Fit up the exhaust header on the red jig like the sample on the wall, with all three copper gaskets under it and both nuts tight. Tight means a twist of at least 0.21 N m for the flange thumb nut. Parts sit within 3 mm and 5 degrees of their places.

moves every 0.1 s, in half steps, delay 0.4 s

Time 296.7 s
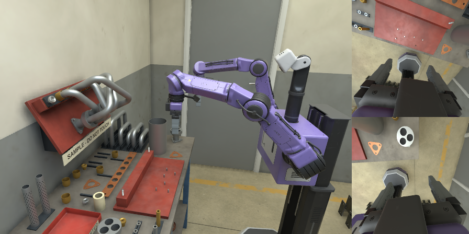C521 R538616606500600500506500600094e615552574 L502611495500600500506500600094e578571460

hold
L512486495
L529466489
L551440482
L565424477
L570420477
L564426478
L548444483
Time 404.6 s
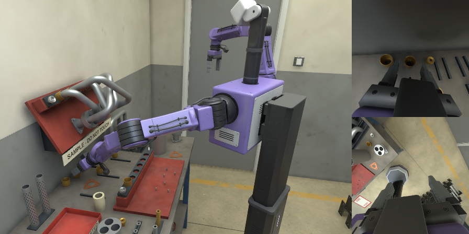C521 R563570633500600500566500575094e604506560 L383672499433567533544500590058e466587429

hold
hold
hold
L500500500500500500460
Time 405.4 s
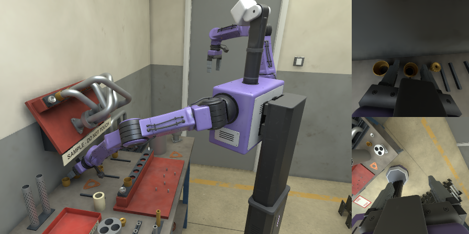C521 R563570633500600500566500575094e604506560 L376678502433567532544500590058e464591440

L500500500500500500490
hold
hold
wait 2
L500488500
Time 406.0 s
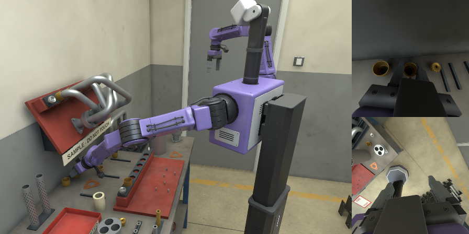C521 R563570633500600500566500575094e604506560 L376678502433567532544500590034e464591440

L503476499
L516468493
L536468485498504499500
L565470474496514495500
L590472465493524492500
L608474457491534488500
L616474455489538487500
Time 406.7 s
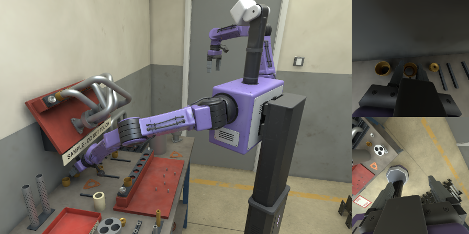C521 R563570633500600500566500575094e604506560 L377676501433567532544500590034e464589438

L618470456490540485500
L618466460492540486500
L616458468497540489500
L616452472499542493500
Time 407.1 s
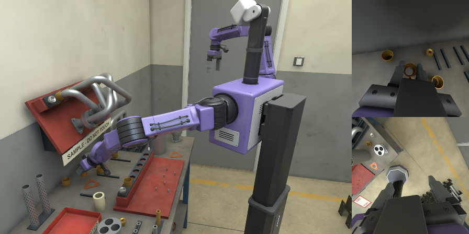C521 R563570633500600500566500575094e604506560 L390670495440571537554502584034e467583425

L616452477504542497500
L619456479509544500500e592522407
L622464478511542504500
L623470476515542506500
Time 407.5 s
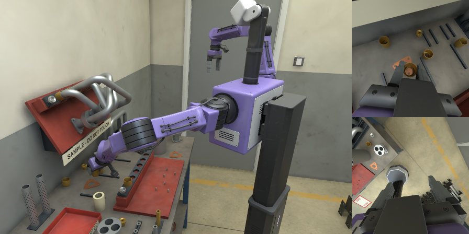C521 R563570633500600500566500575094e604506560 L408665489453576545571502571034e474578409

L624478475516540509500
L621484475516538509500
L607496477512530507500
L586504481509520505500
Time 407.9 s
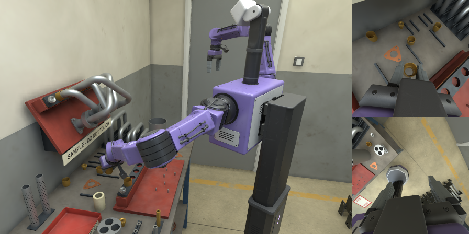C521 R563570633500600500566500575094e604506560 L427658485465574557585500553034e488581394

L555506487505512503500
hold
L512502500
hold
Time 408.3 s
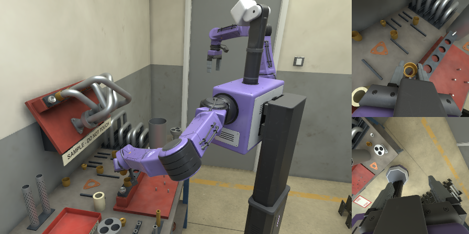C521 R563570633500600500566500575094e604506560 L443656481473569567593500538034e504583384

hold
hold
hold
L503500499
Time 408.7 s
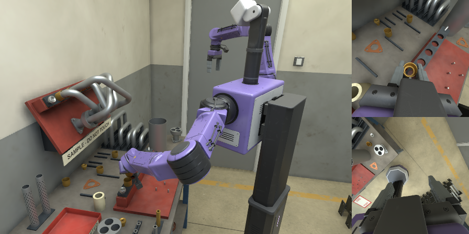C521 R563570633500600500566500575094e604506560 L450657480475567570594500533034e510584382

L505502498
L511504497498500499500
L514506496
L515506497
L513506498498500499500
L510508499
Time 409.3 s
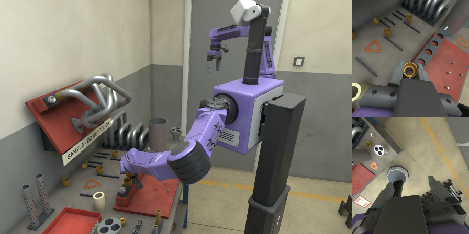C521 R563570633500600500566500575094e604506560 L450657480475567570594500533034e510583382

L507512499
L504514500
L503516499
L500514500
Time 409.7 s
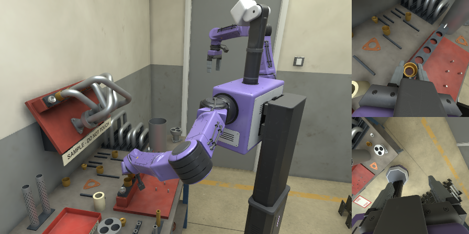C521 R563570633500600500566500575094e604506560 L452658479476568569594500533034e511583382

L500514500
L500512500
hold
L500500500
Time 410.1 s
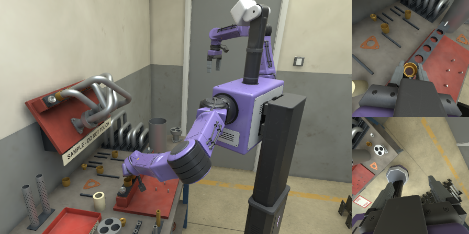C521 R563570633500600500566500575094e604506560 L453661479476568569594500533034e510583382

hold
hold
hold
hold
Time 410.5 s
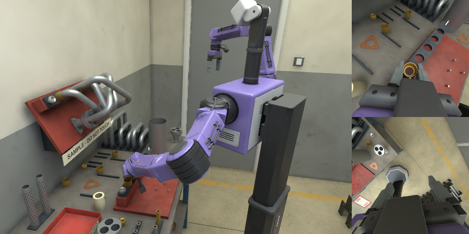C521 R563570633500600500566500575094e604506560 L453662479475567570594500533034e510583382

hold
L501500498500500500515
L501500498500500500509
hold
hold
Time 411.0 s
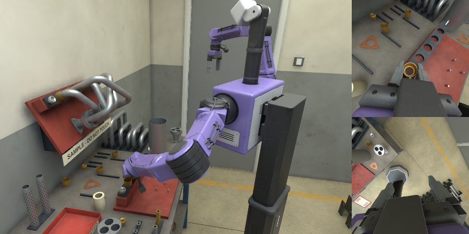C521 R563570633500600500566500575094e604506560 L453662479476568569594500533034e509583382

hold
hold
L500474500
L500450500
L494432499498498499500
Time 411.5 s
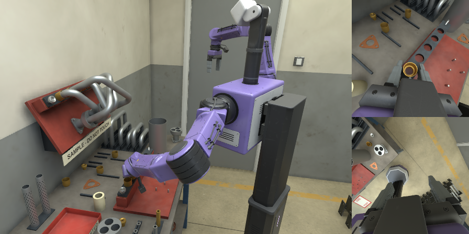C521 R563570633500600500566500575094e604506560 L453662479476568569594500533043e510583382

L484432500496494498500
L461448501496486495500
L438470505493480492515
L416494506491472488500
L403512506490466485500
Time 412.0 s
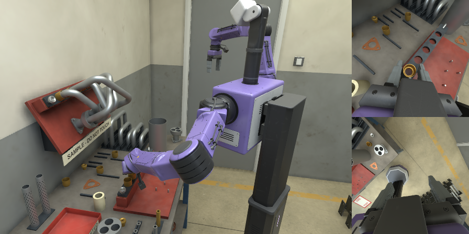C521 R563570633500600500566500575094e604506560 L453656479476568569594500533043e513582381

L399524506490460485500
L398532507492458486500
L399536506491456488500
L400540507490456492500
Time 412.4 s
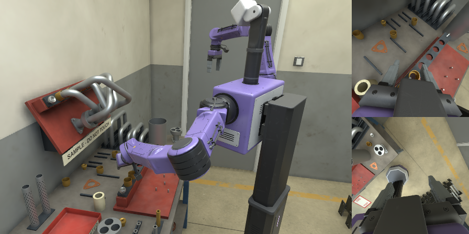C521 R563570633500600500566500575094e604506560 L447650479473571565592498540058e508581382

L401542505493456496500
L403544506493456501500
L406542505495456504500
L410542505495458509500
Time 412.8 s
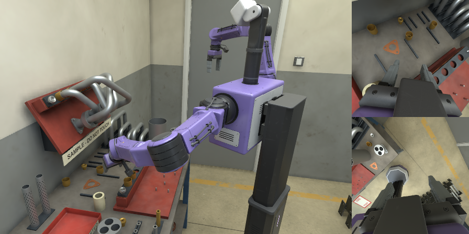C521 R563570633500600500566500575094e604506560 L429654480466577554580493560058e495580389

L413540505498458512500
L413538505498458515500
L413534505500460516500
L413530505501460519500
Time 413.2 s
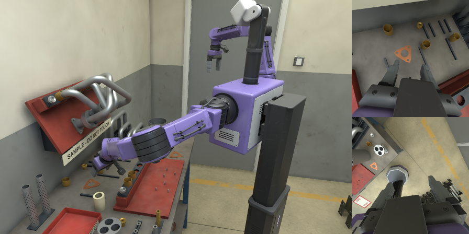C521 R563570633500600500566500575094e604506560 L414661482456580541563495577058e483579399

L410524505503460520500
L409518507505462521500
L408514506505468516500
L414510507504476514500
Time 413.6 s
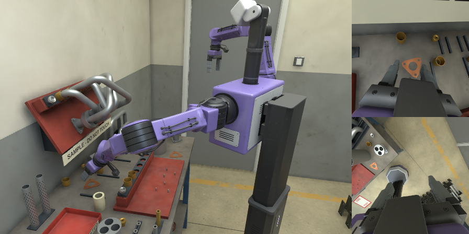C521 R563570633500600500566500575094e604506560 L400667482443577529544499590058e474580410

L438506505
L467504502502492505500
hold
L496500498
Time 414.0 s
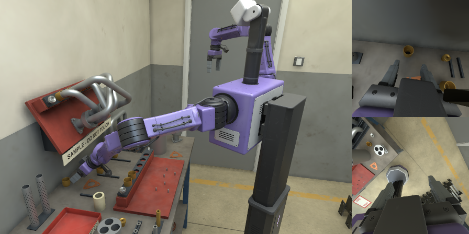C521 R563570633500600500566500575094e604506560 L386671484431570518525500597058e468583422

hold
hold
hold
L484514500
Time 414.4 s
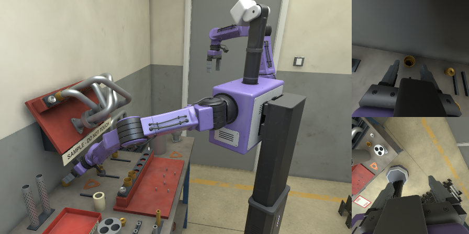C521 R563570633500600500566500575094e604506560 L378671484428567514519500598058e466585428

L470526500
L459538500
L457538504
L469528503
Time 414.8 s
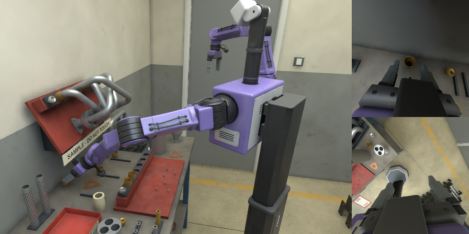C521 R563570633500600500566500575094e604506560 L378671484427567514519500598058e466585429

hold
L495504502
hold
hold
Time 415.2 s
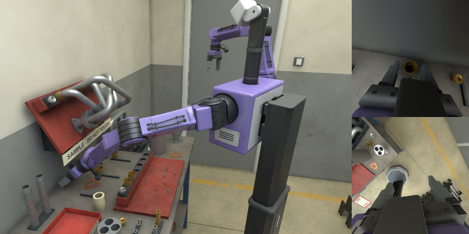C521 R563570633500600500566500575094e604506560 L372677484427567514519500598058e464588435

L500500500497500501460
L500500500497500501460
L500500500500500500460
L500500500500500500490
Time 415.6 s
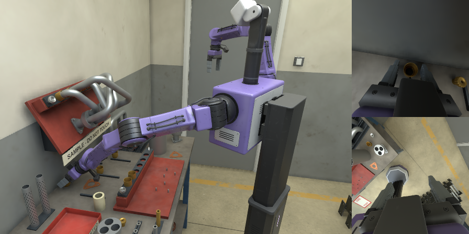C521 R563570633500600500566500575094e604506560 L370678485427567514519500598058e464590438

L500500500500500500490
L500500500500500500490
hold
hold
hold
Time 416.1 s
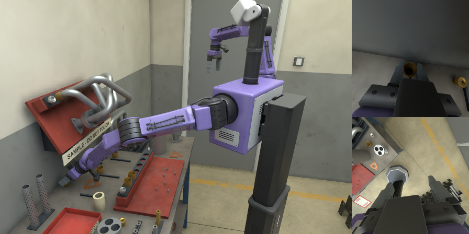C521 R563570633500600500566500575094e604506560 L370678485427567514519500598034e464590438

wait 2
L500488500
L504478500
L518470501
L539472503498504499500
L567474507497512494500
L590478511494522490500
L602482513492532486500
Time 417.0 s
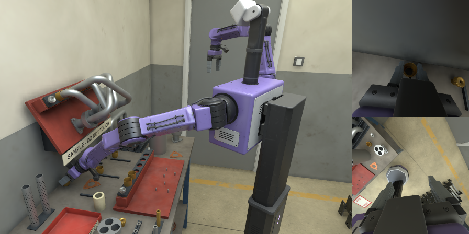C521 R563570633500600500566500575094e604506560 L370677485427567514519501598034e464589438

L609484514493538484500
L608482516493540484500
L605478517494542485500
L602470518495542488500
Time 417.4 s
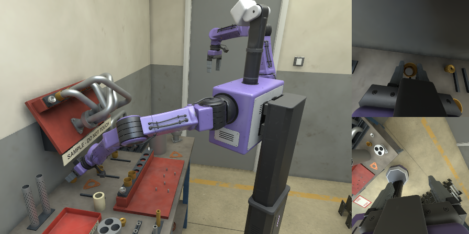C521 R563570633500600500566500575094e604506560 L379673485429569516523502597034e465584430

L600462518497544489500
L595454518498544492500
L593448517501544494500
L592448516505544496500
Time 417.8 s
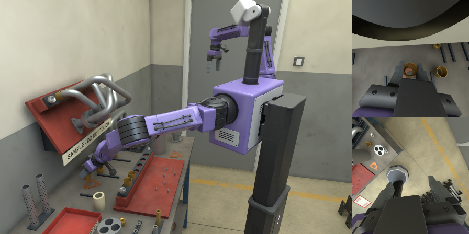C521 R563570633500600500566500575094e604506560 L395670488439575526543503590034e469580418

L594450515507544499500
L598458513508544502500
L602466510511544504500
L603478509512544507500e562516445
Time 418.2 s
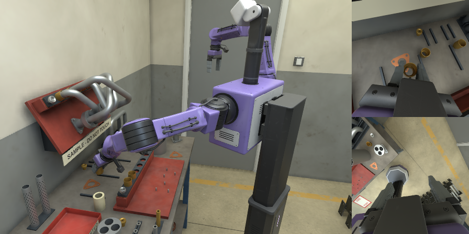C521 R563570633500600500566500575094e604506560 L410663490450578538562502578034e475578408

L604486507514542508500e561512451
L605494505513542509500e559506455
L604498502515540510500e555502462
L596508500511532509500
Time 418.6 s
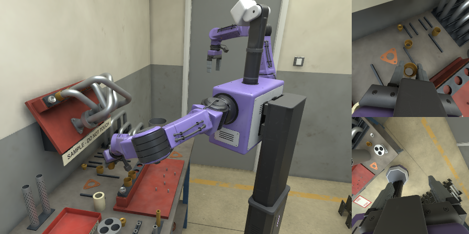C521 R563570633500600500566500575094e604506560 L427656492462576553580500559034e485580397

L582516500511522506500
L556514501
hold
hold
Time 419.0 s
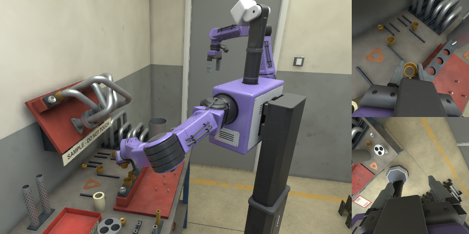C521 R563570633500600500566500575094e604506560 L443655493471570565592500540034e494581390

L504502500500502500500
hold
hold
hold
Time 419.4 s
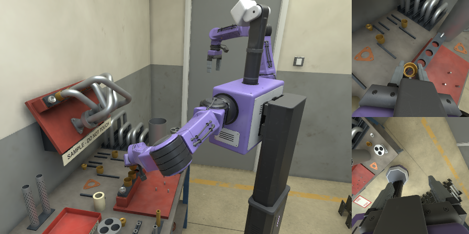C521 R563570633500600500566500575094e604506560 L452657493474567570594501534034e498582387

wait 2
L505500498
L508502498498500499500
L513504498
L514504496
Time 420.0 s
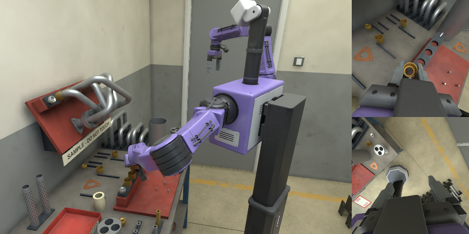C521 R563570633500600500566500575094e604506560 L452657493475567570594501533034e498581387

L514506496498500499500
L511508497
L508510498
L505512498
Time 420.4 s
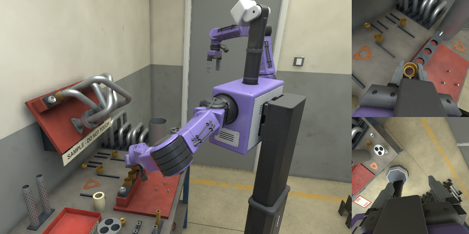C521 R563570633500600500566500575094e604506560 L454658492475568569594501533034e499582387

L503514499
L500514500
L500514500
L500514500
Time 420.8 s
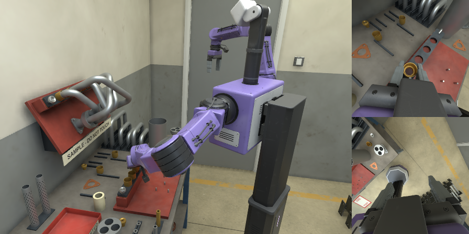C521 R563570633500600500566500575094e604506560 L455659492476568569594501533034e500582387

hold
hold
hold
hold
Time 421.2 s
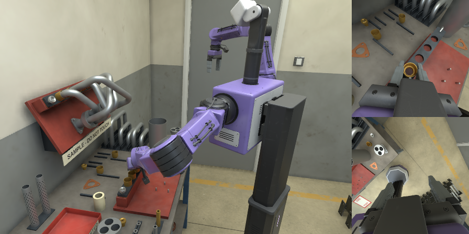C521 R563570633500600500566500575094e604506560 L455661492476568569594501533034e499582387

L500500500500500500500
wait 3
L500500500500500500515
L500500500500500500508
hold
hold
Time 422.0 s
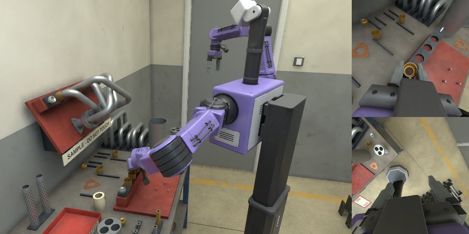C521 R563570633500600500566500575094e604506560 L455662492475567570594501533034e498583387

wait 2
L501480498498500499500
L501462498
L501454498
L496456500498500499500
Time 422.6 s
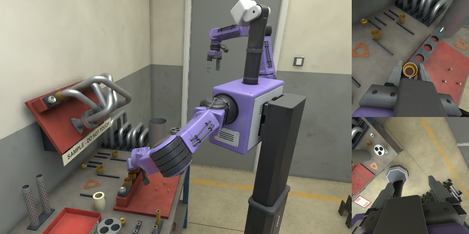C521 R563570633500600500566500575094e604506560 L455662492475567570594501533042e498583387

L474464506496498498500
L446472511495496497516
L414478519490492492500
L390486526487488491500
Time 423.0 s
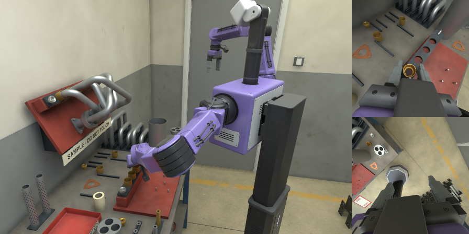C521 R563570633500600500566500575094e604506560 L455657492475568569594501533042e501582386

L375496532484482487500
L370508533483480489500
L372528537482478490500
L379546538485478494500
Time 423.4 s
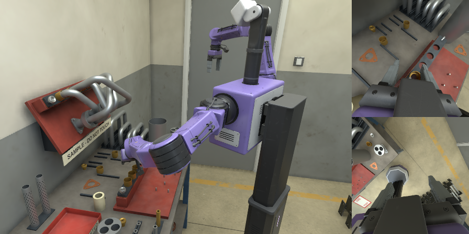C521 R563570633500600500566500575094e604506560 L447652493475571566594500535058e498581388

L388564541486476497500
L396576543487476499500
L417578543490482501500
L438572539
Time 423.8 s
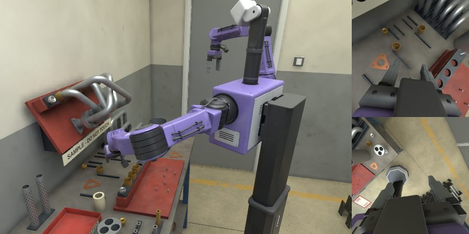C521 R563570633500600500566500575094e604506560 L427654499474578557589497545058e483579399

L462550527496494503500
L481528514
hold
hold
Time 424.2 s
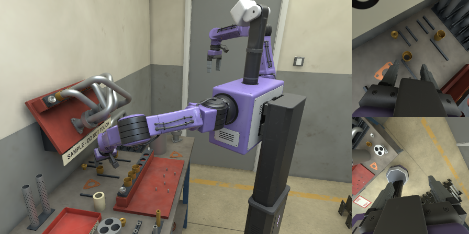C521 R563570633500600500566500575094e604506560 L411666506469582548584499554058e470578417

hold
hold
hold
L493518505e495516513
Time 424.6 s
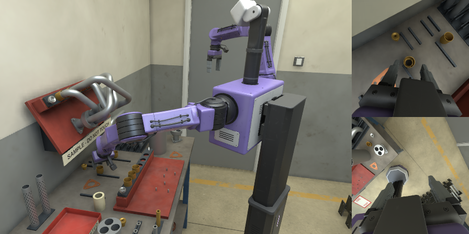C521 R563570633500600500566500575094e604506560 L408670508468582547583500556058e466579425

L484534512
L480548519
L480548523
L485536519
hold
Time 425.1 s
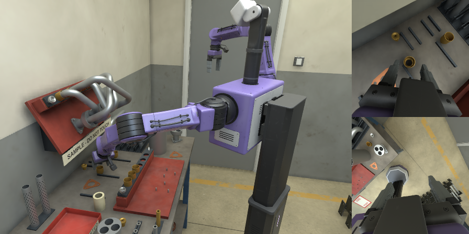C521 R563570633500600500566500575094e604506560 L408671509468582547583501556058e466580426

L497506505502500501500
hold
hold
L500500500500500500460
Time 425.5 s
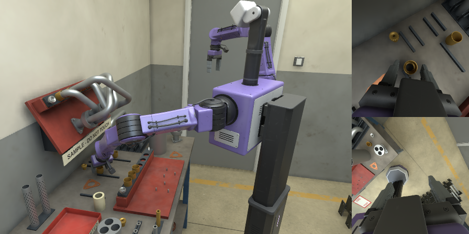C521 R563570633500600500566500575094e604507560 L405678512468582547583500556058e464584432

L500500500500500500460
L501500498500500500460
L501500498500500500490
L501500498500500500490
